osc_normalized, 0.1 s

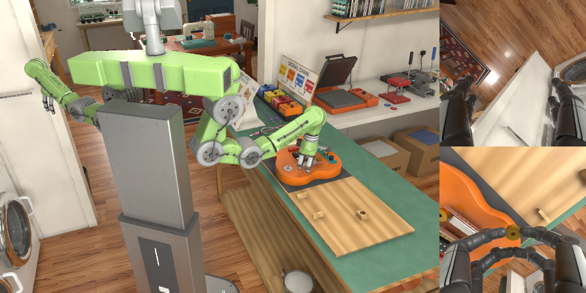R 339 -464 111, 1 7 -100, -100 9 -1, 18, tips 18 -16 131, 18 18 131, -18 6 131, -18 -6 131. L 332 791 304, 49 23 -84, -87 19 -45, 126, tips 18 74 147, 18 -74 147, -18 -74 147, -18 74 147. Base. Camera -885 -552 966, 79 31 -52, 33 -94 -5

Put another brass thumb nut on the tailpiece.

[0.030, 0.015, 0.010, 0.002, 0.009, 0.213, 0.95, 0.000, 0.000, 0.000, 0.000, 0.000, 0.000, 0.000, 0.000, 0.000, 0.000, 0.000, 0.000, 0.000, 0.000, 0.000, 0.000, 0.000, 0.000, -1.00, 0.000, 0.000, 0.000, 0.000, 0.000, 0.000, 0.000, 0.000, 0.000, 0.000, 0.000, 0.000, 0.000, 0.000, 0.000]
